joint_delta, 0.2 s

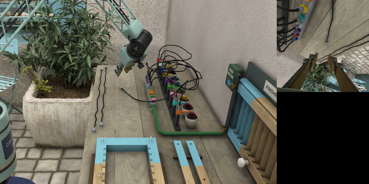R joints -8 37 104 50 62 31, 703 326 132, -23 65 -73, -85 -49 -17, 48. Torso joints 38. Base. Camera 659 -1164 756, 9 89 -45, 100 -7 5

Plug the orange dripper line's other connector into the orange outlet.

R487550476489511560509 B500500500
